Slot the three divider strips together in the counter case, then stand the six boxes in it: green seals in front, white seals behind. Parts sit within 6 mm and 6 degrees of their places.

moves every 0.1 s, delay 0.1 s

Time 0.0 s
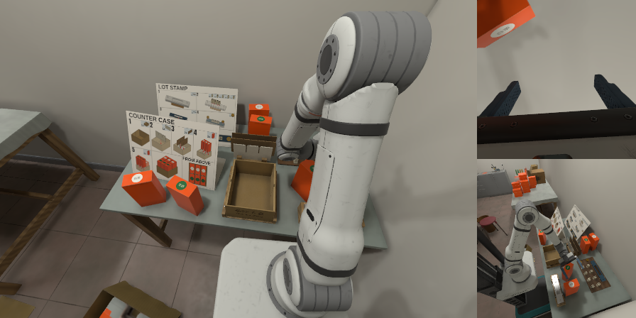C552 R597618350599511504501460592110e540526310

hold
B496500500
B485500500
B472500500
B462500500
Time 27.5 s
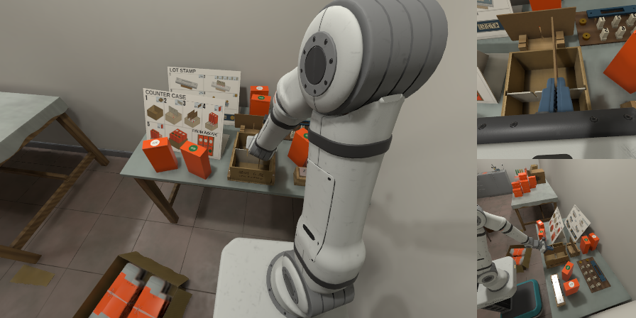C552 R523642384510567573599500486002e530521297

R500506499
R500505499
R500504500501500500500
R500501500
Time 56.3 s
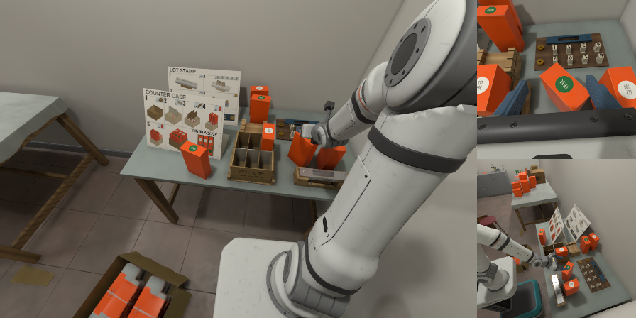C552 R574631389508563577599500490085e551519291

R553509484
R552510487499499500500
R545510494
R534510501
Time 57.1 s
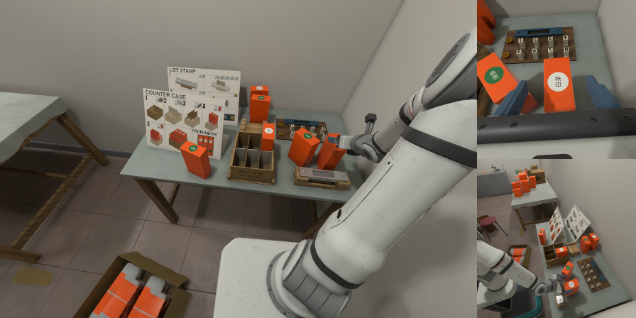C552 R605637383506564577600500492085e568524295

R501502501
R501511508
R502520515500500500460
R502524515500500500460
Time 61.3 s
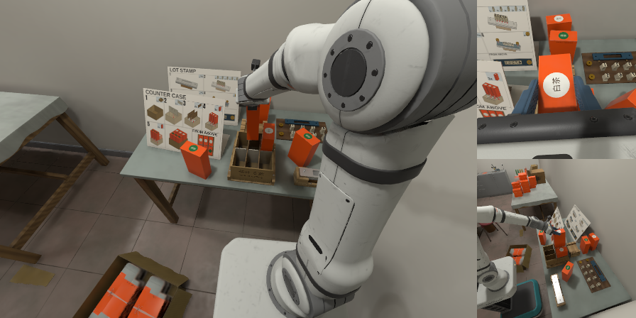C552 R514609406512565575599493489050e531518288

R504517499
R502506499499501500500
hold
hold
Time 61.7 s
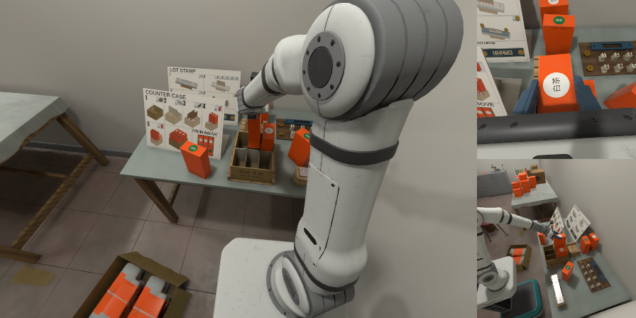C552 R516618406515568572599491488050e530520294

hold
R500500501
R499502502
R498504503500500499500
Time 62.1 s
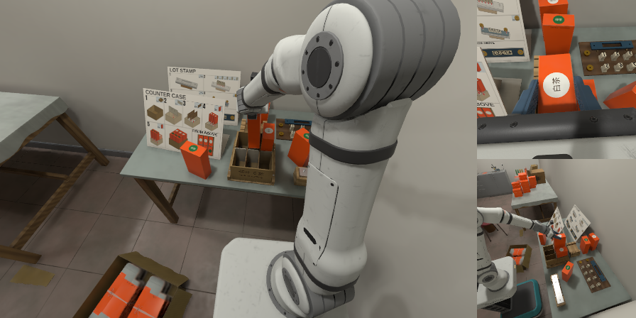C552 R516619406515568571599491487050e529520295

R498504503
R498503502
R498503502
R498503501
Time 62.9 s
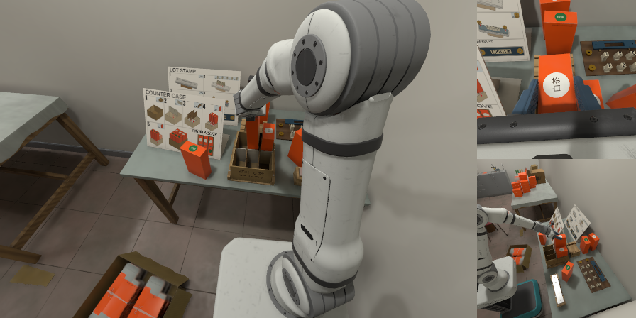C552 R514622408516568571599490487050e528522298

hold
R501504498502500501500
R503509496502500502500
R505514494502500503500
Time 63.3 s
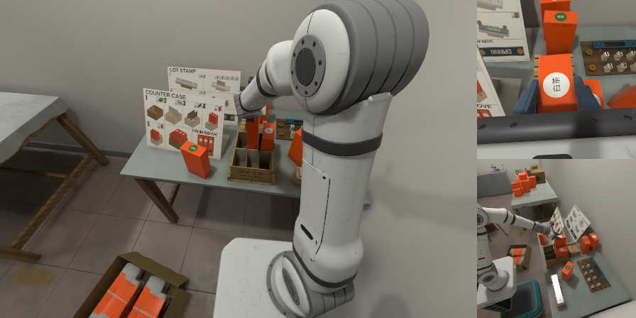C552 R515623408515567572599491487050e528522299

R506516493502500503500
R504523494502500502500
R502529495
R501530497501500500500
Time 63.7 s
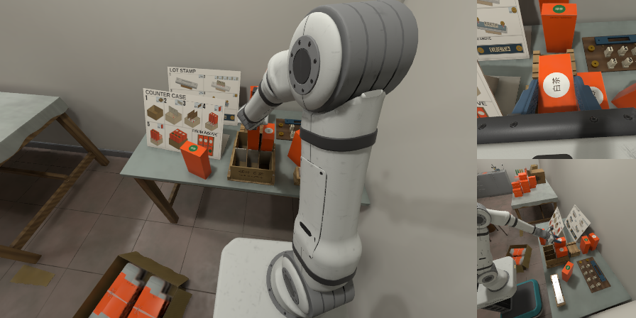C552 R517631406513566574599495487050e528523301

R500525497
R500514498
hold
R500499499
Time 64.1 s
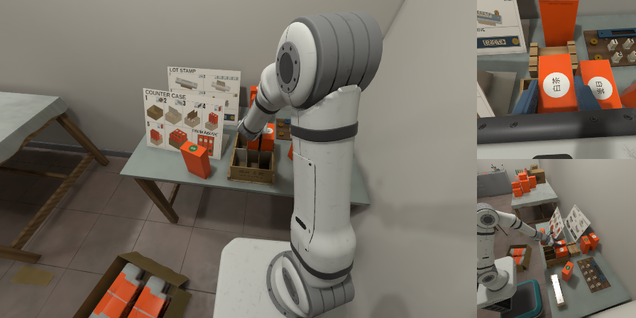C552 R517640405513565575599495487050e526526308

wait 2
R500501499
R500504499
R500506499
R500506499
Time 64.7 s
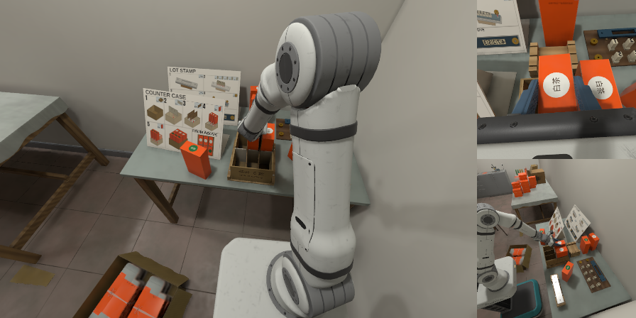C552 R517641405513565575599495487050e525527309

R501505499
R501505499500500501500
R502506499
R502505499500500501500
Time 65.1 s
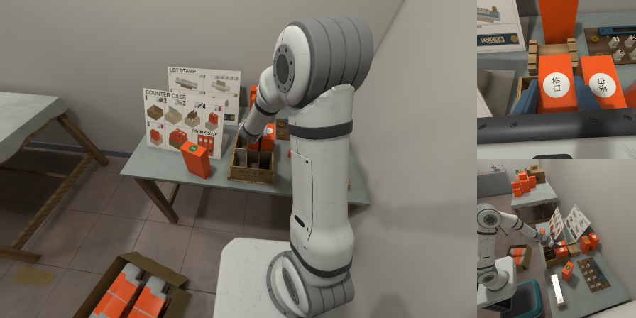C552 R517643405513565575599495487050e525528311

hold
R500502499499500501510
R500501500499500500505
hold
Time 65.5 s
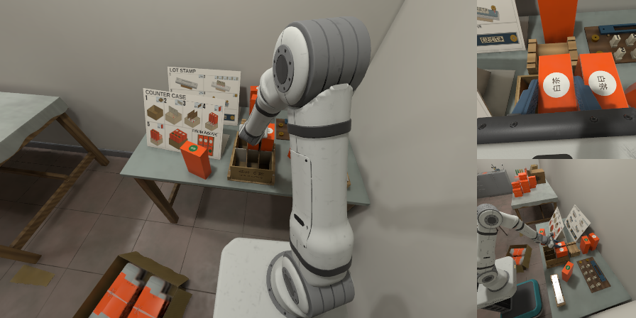C552 R517645405512565575599497487054e525528311

hold
hold
hold
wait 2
R499488496
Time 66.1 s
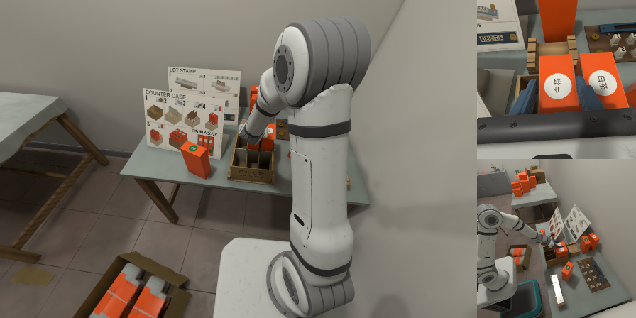C552 R517645405512565575599496487055e525528312

R499477490499500500500
R498473479496500501500
R498479470492500502500
R496487466489500502500
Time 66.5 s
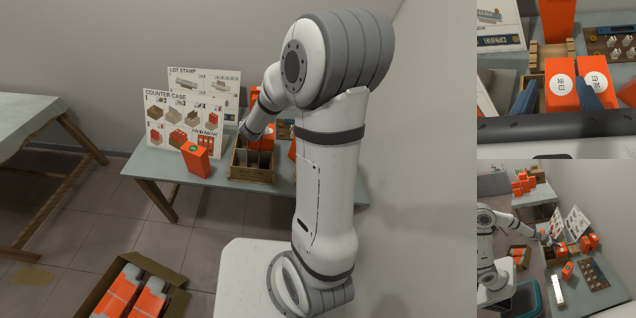C552 R517638401512567574599496487055e527524304

R496494464489500502500
R497500465489500502500
R497503466489500502500
R497504467489500503500
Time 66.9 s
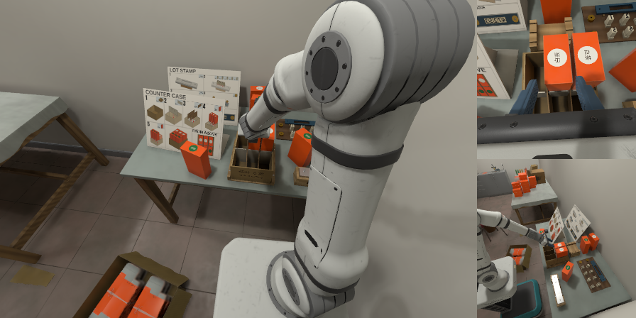C552 R516634386510577563599497487055e530519291

R497506465489500503500
R497507464489500502500
R497508461488500502500
R496507457486501502500
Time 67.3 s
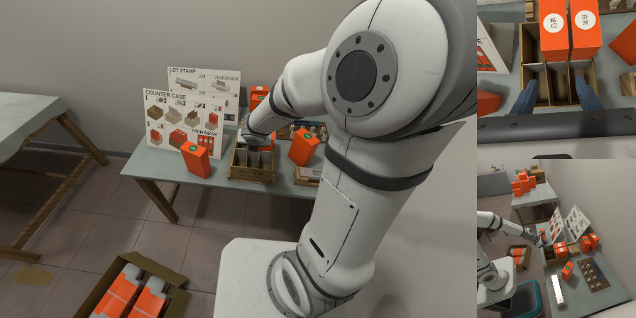C552 R515636372507586551599499488055e532516284

R496508453486501503500
R495507455489500502500
R497506461493500501500
R498503476
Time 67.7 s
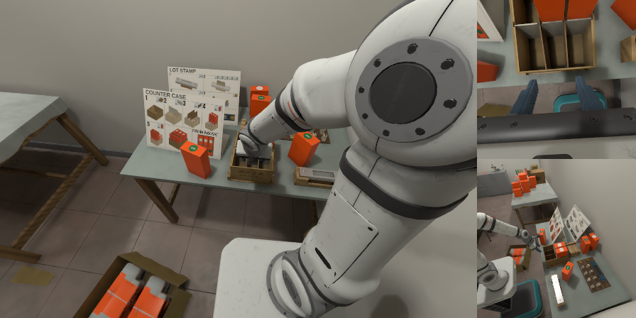C552 R513639354505593535599500487055e534515276

hold
hold
hold
hold
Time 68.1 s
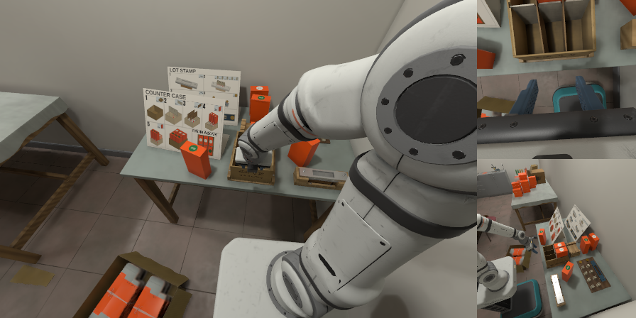C552 R513640348505594533599500487055e535514272

B506500500
B516500500
B527500500
B536500500
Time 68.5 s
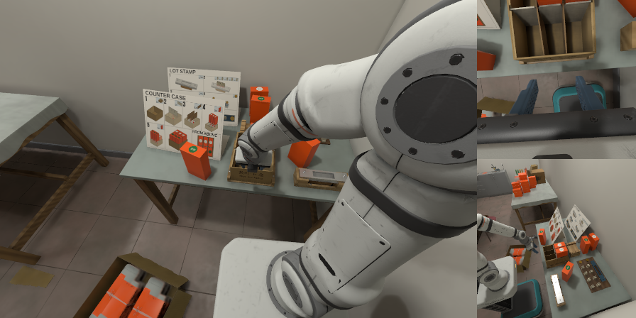C551 R513639349505594533599500487055e535514273

B543500500
B546500500
B546500500
B543500500
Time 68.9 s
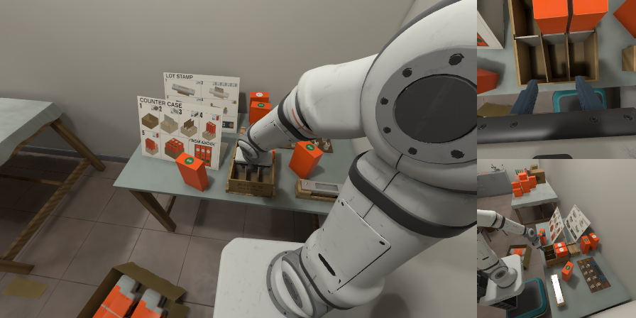C552 R513640348505594533599500487055e535514273

B536500500
B526500500
B514500500
hold
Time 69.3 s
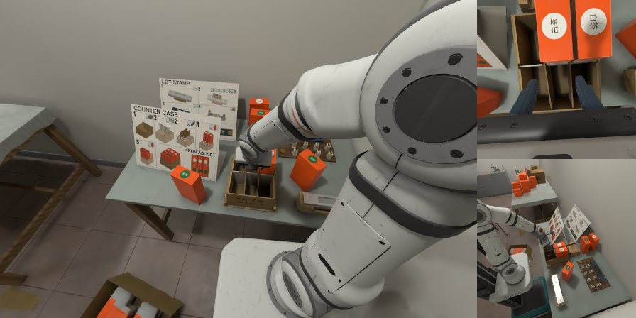C552 R513640348505595532599500487055e535514272

hold
hold
hold
hold
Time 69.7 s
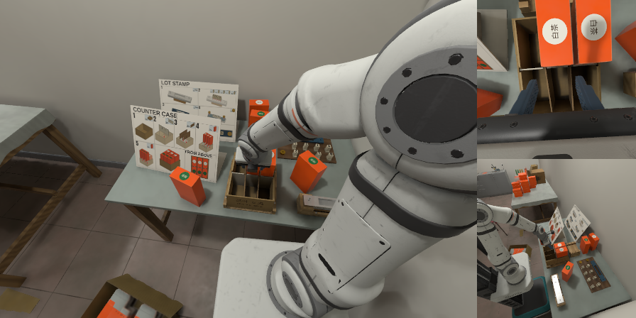C552 R513640348505594533599500487055e535514273

R500494512502500501530
R500488526504500501500
R499488540509497502500
R498492547513492502500
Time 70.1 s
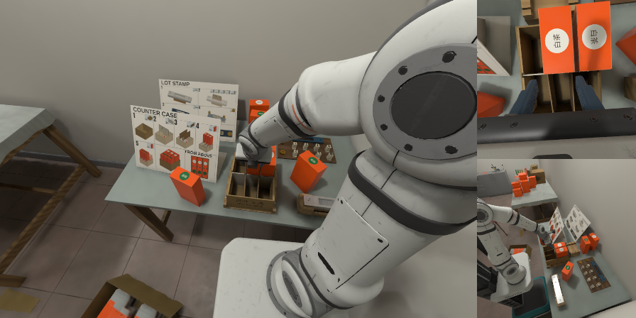C552 R513637353504594535599501487059e535514274

R498495550514489503500
R497496549514487504500
R497497548514486505500
R497497547513485506500
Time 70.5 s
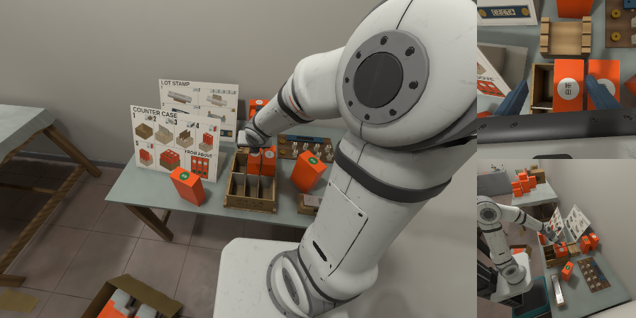C552 R512635373494586551600506501085e534516282

R497497547511484506500
R498497547510483507500
R500497546509483507500
R504497545508483508500
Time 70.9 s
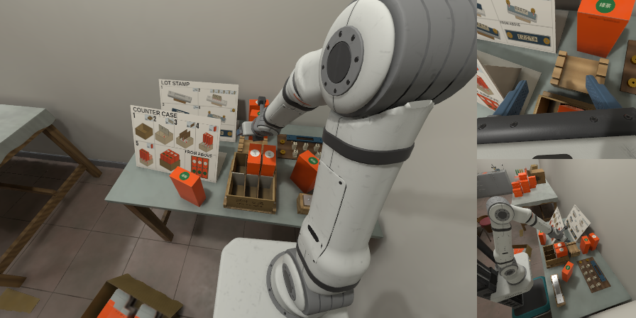C552 R510635392474576560596513524085e535520296

R507498544507483508500
R511499542507482507500
R513499540506482506500
R515499537506482505500
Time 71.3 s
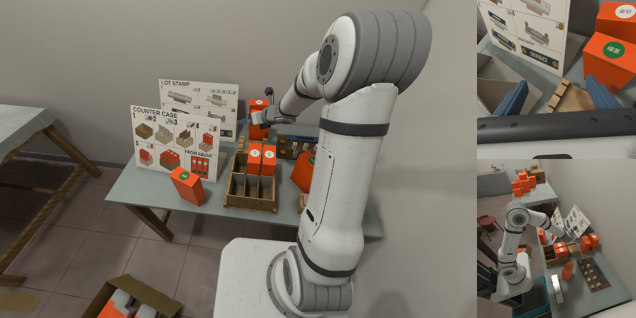C552 R512634410452566558585519548085e540527312

R516499535505481504500
R517499533504481502500
R517500532504481500500
R517500530504481499500
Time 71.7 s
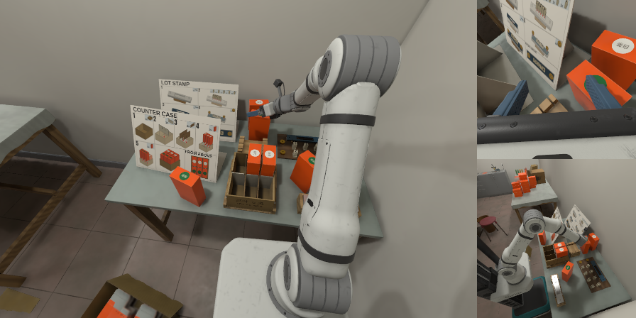C552 R518634425434559547568520570085e549538327

R517501528504481498500
R516501527504482496500
R514502525504484495500
R513502525504485494500
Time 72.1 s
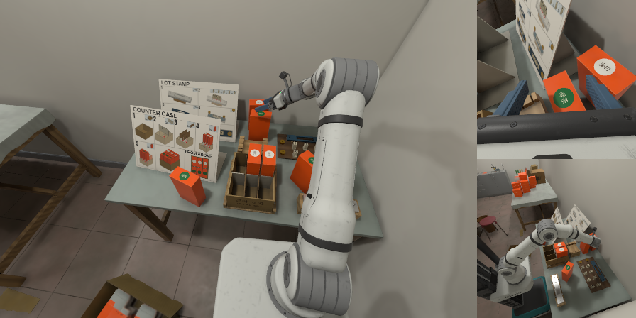C552 R525634437425559531547514587085e555553339

R513503527505488493500
R512503529506491493500
R506504528506495496500
R500505525505498498500
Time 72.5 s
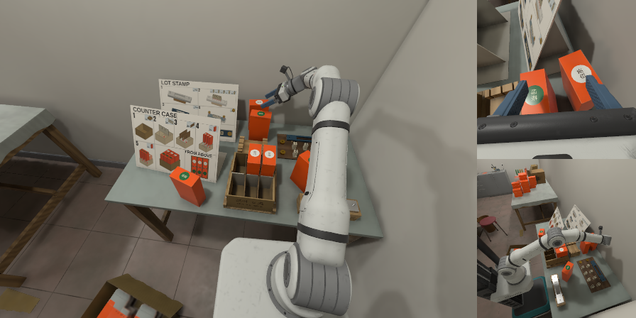C552 R530635448426564521531505595085e557568348

R498504515
hold
hold
R500499500
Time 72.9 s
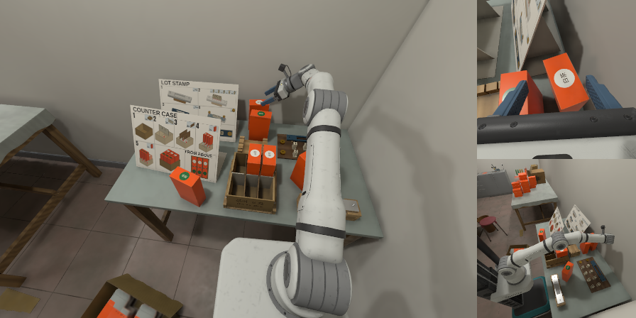C552 R530637454427564522529500596085e557576352

hold
R499501501
R494505505500499500500
R490511509500498500500
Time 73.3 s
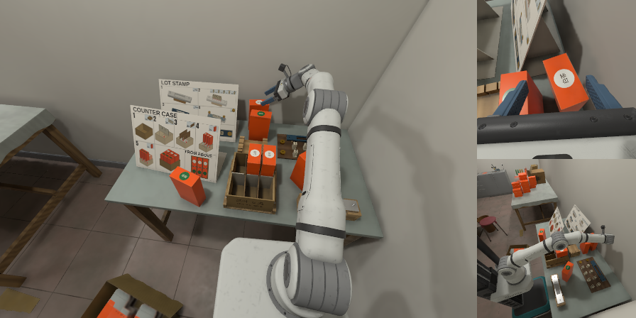C552 R530637455427564523530500596085e557576352

R487517512500498500500
R488520511500498500460
R491519508500499500460
R495516505500499500460
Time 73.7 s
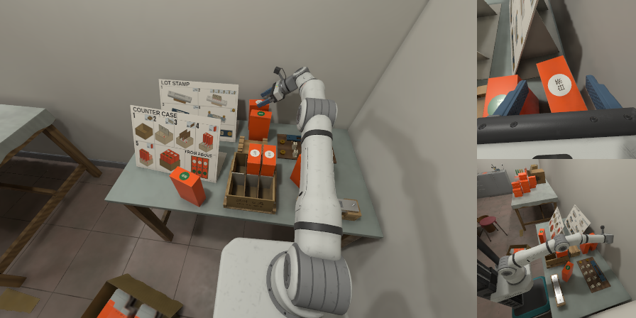C552 R525643459426564520527500596085e555587356

R498508502501500500464
hold
R500500499500500500500
hold
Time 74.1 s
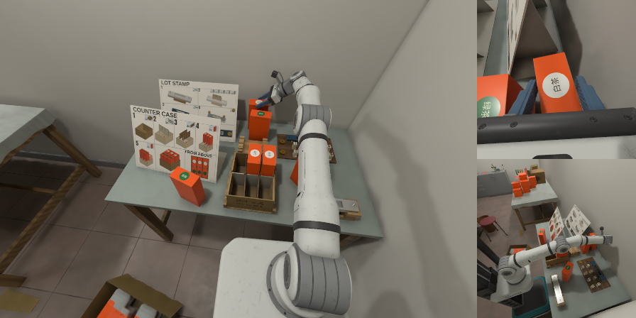C552 R524647460426564520526499597053e555591358

hold
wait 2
R500487500
R500473500
R500455500
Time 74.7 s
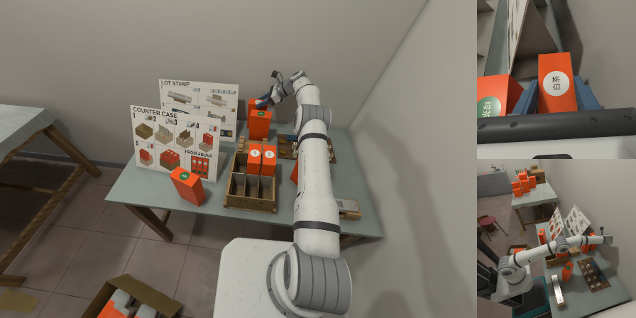C552 R524646460426565520526500597050e555591357

R500446499500501500500
R501440500501505500500
R501440501501510500500
R501439501500514500500
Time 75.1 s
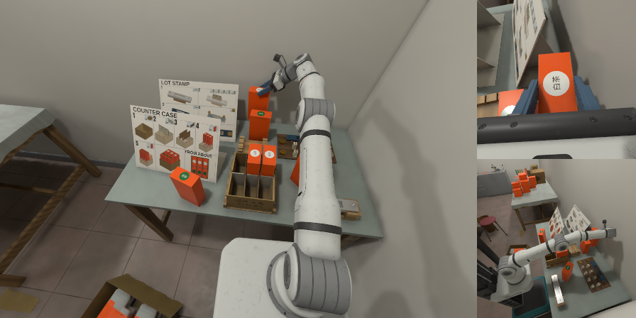C552 R524627460427565522529500596050e554583355

R500441500500517500500
R496449495500517499500
R490457487500516499500
R485469481500514500500
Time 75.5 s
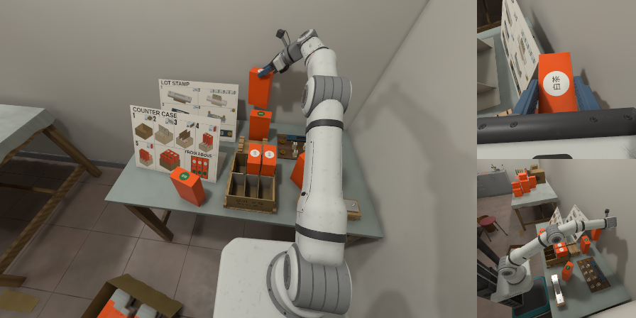C552 R524604460434565537549500587050e551561346

R482480477500513500500
R480489473500513499500
R478493469499513499500
R475497465499514500500
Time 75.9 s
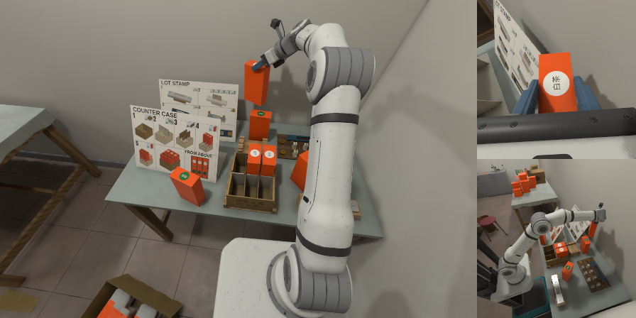C552 R517595452443566550565499576050e545542330

R473501463500515500500
R471503460500516501500
R470502458501517502500
R473501456503517505500
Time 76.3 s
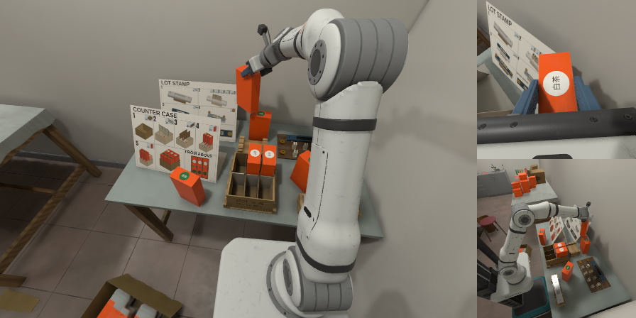C552 R507595437455566560580499560050e538528312

R477501454504516507500
R484503451504517506500
R489504449503518504500
R493504450502517502500
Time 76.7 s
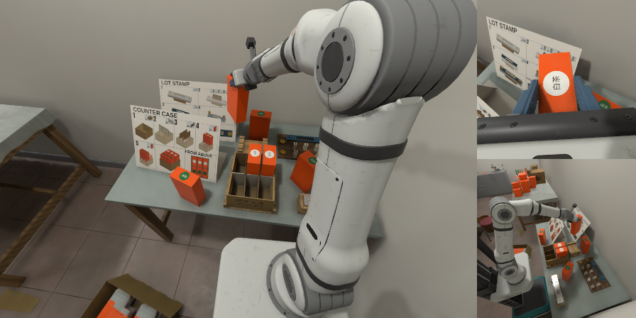C552 R497596418467560573592503539050e533519293

R496504453500516500500
R499506453498517498500
R501508449495518497500
R502511448492517496500
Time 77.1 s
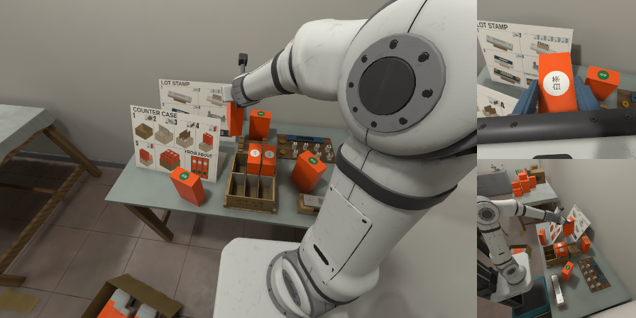C552 R496599398487559579599502515050e533515277

R503516452491515496500
R505526460493513497500
R507534467496510498500
R509535480499506499500
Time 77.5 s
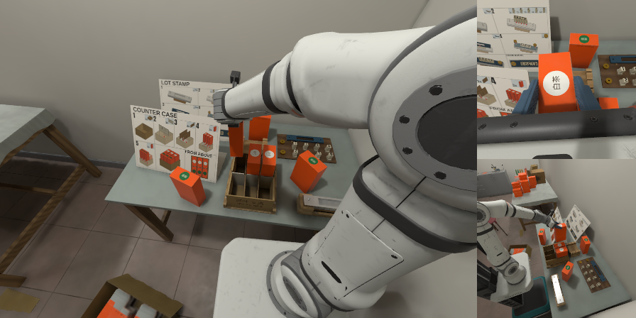C552 R498606378508568573600496493050e535514269

R508530492500503500500
R505518500
hold
hold
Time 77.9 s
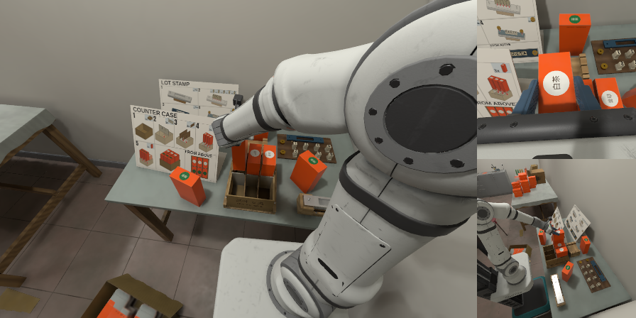C552 R501618373513568572599495487050e532515273

hold
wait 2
R500499500
R500499501
hold
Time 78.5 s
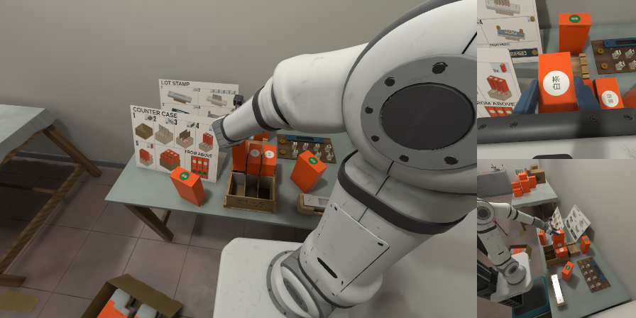C552 R501618373513569572599495487050e532515273

hold
R500499500
hold
R500500500
R499502499500500499500
R498504498
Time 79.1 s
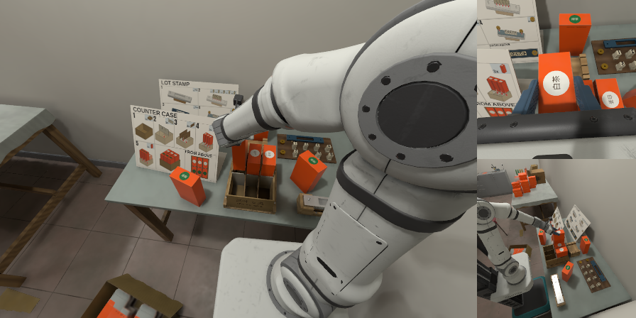C552 R501618373513569572599495487050e532515274

R498505499
R499505501
R499504502
R498504502
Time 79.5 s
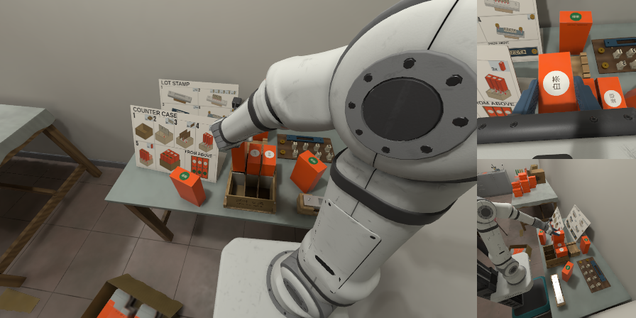C552 R500620373513569572599495487050e530515275

R498504502
R500499500500500500500
hold
hold
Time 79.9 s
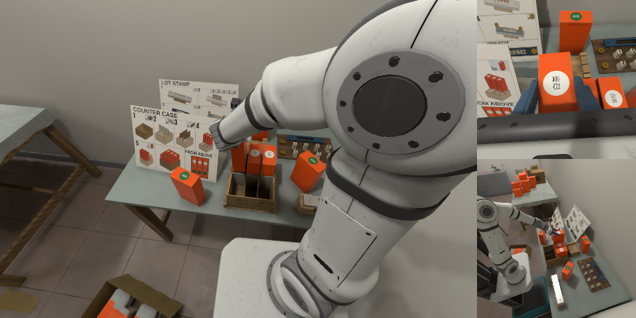C552 R500620373514569571599494486050e530515276

hold
hold
hold
R500494500
R500490500
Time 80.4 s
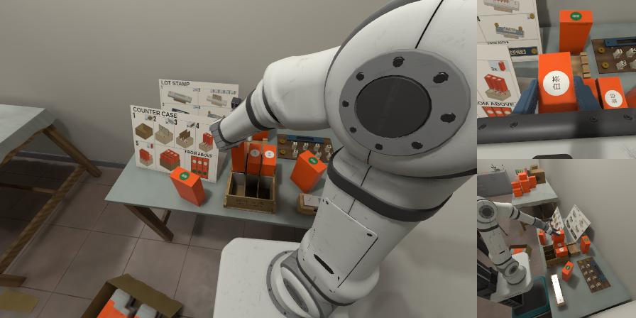C552 R500620374514569571599494486050e530515276

R501491500
hold
R500499500
hold
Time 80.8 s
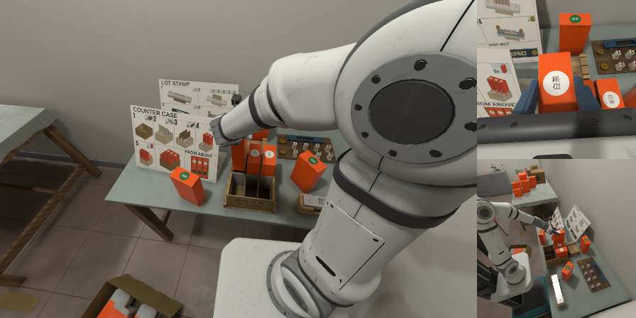C552 R500618374514569571599494486050e531515275

hold
hold
R500499499
hold
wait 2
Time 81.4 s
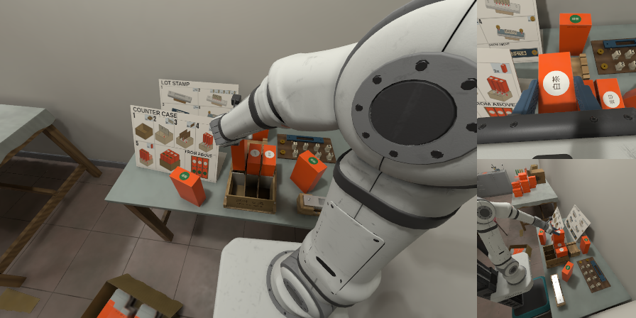C552 R500618374514569571599494486050e531515274

R500499499
R500499497502500500500
R500499495503500499500
R500498494504500499500
R500498494504500500500
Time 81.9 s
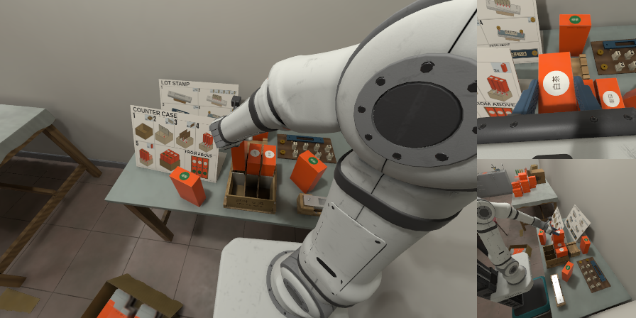C552 R500618372514567573599494486050e531515274

R500498494504500500500
R500499494504500499500
R500499494505500499500
R499499494505499499500
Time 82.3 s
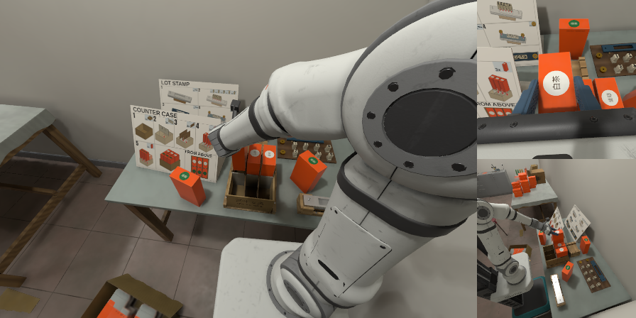C552 R500617370514563577599494486050e531515273

R500499496
R500503498501500500500
R500505500
R498504500
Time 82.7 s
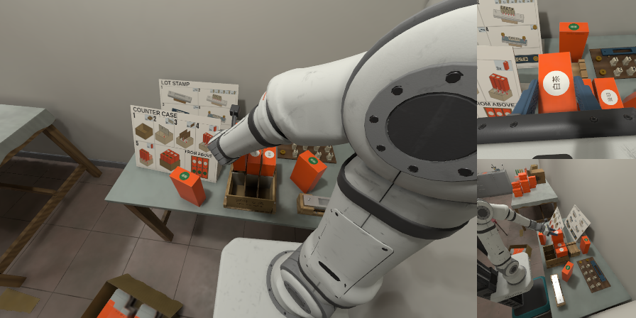C552 R500618369514559579599494487050e531515272

R496502500
R496501499
R498502499
R499501497
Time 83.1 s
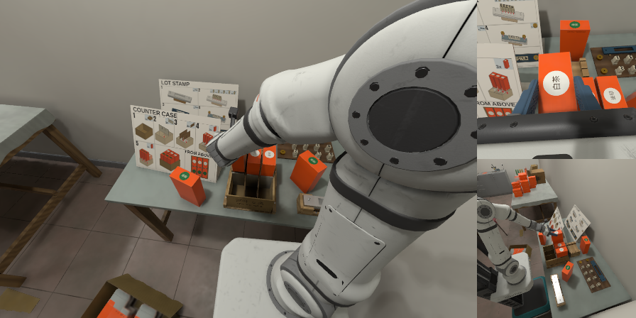C552 R499619369515559579599494486050e530515274

R499501495
R499500494
hold
hold
